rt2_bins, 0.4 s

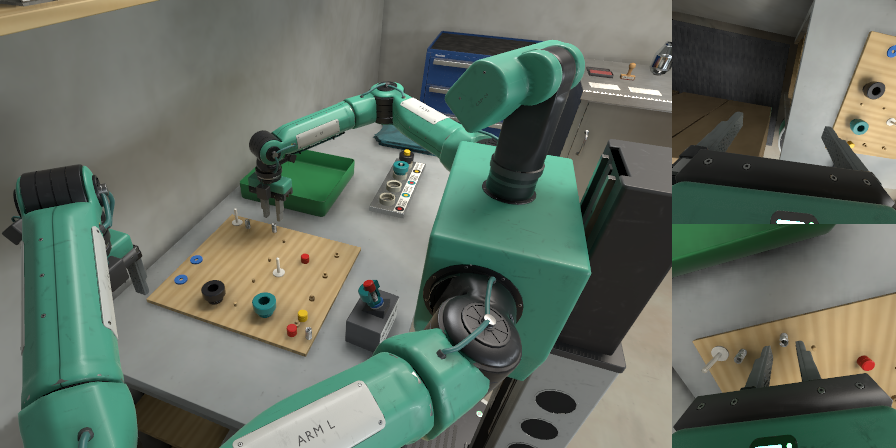R 612 -225 74, -1 0 -100, -100 6 1, 33. L 570 341 277, 1 0 -100, 0 -100 0, 110. Camera 118 619 767, 27 -75 -60, -94 -35 2

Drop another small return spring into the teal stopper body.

0 128 128 107 128 128 128 196 128 128 128 128 128 128 0
